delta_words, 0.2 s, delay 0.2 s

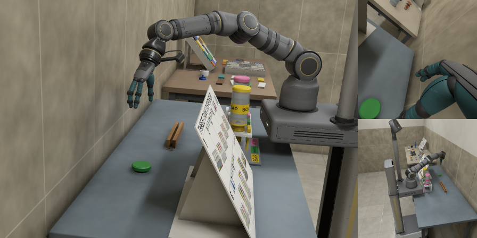R -86 325 1232, 0 100 0, -47 0 -88, 80, tips 13 -7 104, 20 86 105, 5 86 105. Base. Camera 539, 2 29 96, 100 -6 0

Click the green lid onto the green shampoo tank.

R right 1 down 102 near 2 close 1t500500500i500500500m500500500 B500500500
